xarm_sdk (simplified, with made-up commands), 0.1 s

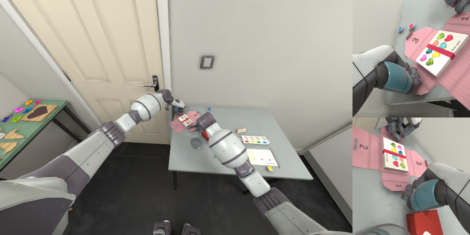R 646 -114 815, -4 -19 -98, 99 11 -6, 0, tips 47 78 127, 29 54 79, 7 50 80. L 822 71 799, 12 5 -99, -39 92 0, 0, tips 47 -78 128, 30 -53 79, 8 -50 80. Base. Camera 116 9 1539, 66 8 -75, 12 -99 0
right.set_servo_cartesian([646.1, -113.6, 815.3, -176.6, 10.6, 97.2])
right.set_gripper_position(0)
right.move_thumb(47.1, 77.9, 126.8)
right.move_index(29.2, 54.2, 79.2)
right.move_middle(7.4, 49.8, 79.8)
left.set_servo_cartesian([822.0, 71.3, 799.0, 179.9, 7.6, -157.2])
left.set_gripper_position(0)
left.move_thumb(47.2, -77.6, 127.5)
left.move_index(29.7, -52.6, 79.4)
left.move_middle(7.5, -49.9, 80.4)
base.move(0.0, 0.0, 0.0)

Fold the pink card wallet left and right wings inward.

right.set_servo_cartesian([640.2, -116.2, 813.3, -176.6, 10.6, 95.2])
right.move_thumb(46.4, 78.6, 125.8)
right.move_index(29.2, 53.2, 79.1)
right.move_middle(7.4, 49.8, 79.7)
left.set_servo_cartesian([827.3, 76.9, 799.0, 179.9, 7.7, -157.2])
left.move_thumb(46.1, -79.9, 126.2)
left.move_index(29.7, -52.5, 80.0)
left.move_middle(7.5, -49.8, 80.4)
